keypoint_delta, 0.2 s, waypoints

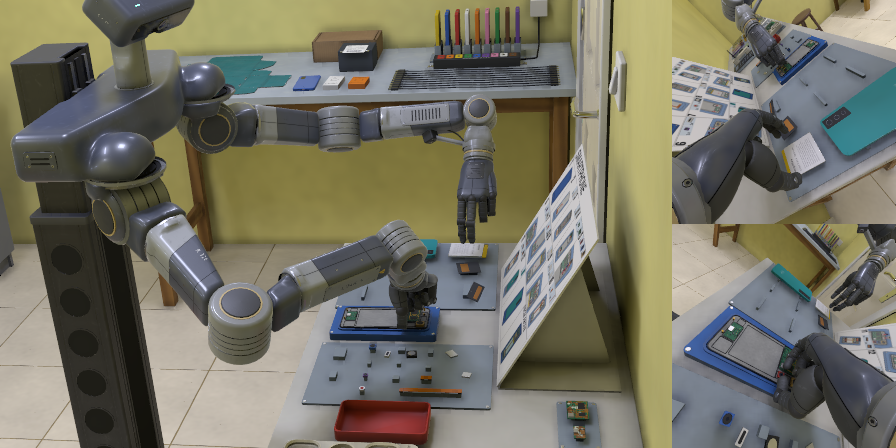R 54 879 1558, -2 100 2, 22 -2 98, 4, tips 17 33 106, 18 61 108, 7 43 72, -10 40 64, -22 40 57. L 205 838 1852, -1 100 -2, 22 3 98, 65, tips 15 -7 124, 24 -87 126, 6 -87 125, -10 -41 66, -22 -39 60. Base. Camera 895, -3 40 92, 100 8 0

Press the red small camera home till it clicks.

R500498500501500505499501496t500504500i500496500m499500502r500500502l501499502 L500500500501500505499500496t500500500m500500500r500500500l500500500
